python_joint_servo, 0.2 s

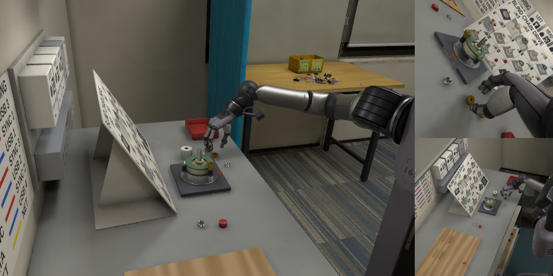R joints 119 134 74 105 -88 -60 -28, 283 -534 43, 13 -1 -99, 99 -6 13, 31, tips 13 17 104, 20 60 105, 5 61 105, -8 35 52. Torso joints 661. Base. Camera 872 263 546, -51 -74 -43, -83 56 4
arm.servo_j([2.074, 2.337, 1.291, 1.833, -1.543, -1.045, -0.483])
arm.gripper.move(0.031)
arm.move_thumb(0.013, 0.017, 0.104)
arm.move_index(0.020, 0.060, 0.105)
arm.move_middle(0.005, 0.061, 0.105)
arm.move_ring(-0.008, 0.035, 0.052)
torso.move(0.661)
base.move(0.000, 0.000, 0.000)

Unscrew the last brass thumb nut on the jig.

arm.servo_j([2.041, 2.324, 1.421, 1.933, -1.649, -1.107, -0.210])
arm.gripper.move(0.030)
arm.move_ring(-0.008, 0.034, 0.055)
torso.move(0.662)
